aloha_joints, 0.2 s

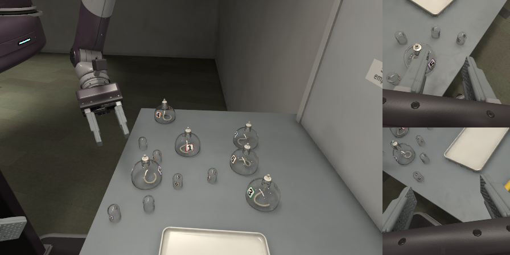R joints 61 45 33 108 80 54 -2, 331 -309 157, 59 57 -57, 65 -76 -8, 94. L joints -12 44 51 109 -38 -73 157, 334 -8 120, 42 -70 -58, -88 -47 -6, 50. Torso joints 873. Camera 512 -432 423, 0 84 -54, 100 2 3
[-0.217, 0.771, 0.898, 1.902, -0.671, -1.270, 2.742, 0.53, 1.060, 0.784, 0.573, 1.889, 1.393, 0.939, -0.029, 1.00, 0.873]

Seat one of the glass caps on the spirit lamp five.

[-0.385, 0.858, 0.846, 1.791, -0.596, -1.224, 2.855, 0.53, 1.061, 0.784, 0.573, 1.889, 1.392, 0.940, -0.029, 1.00, 0.873]
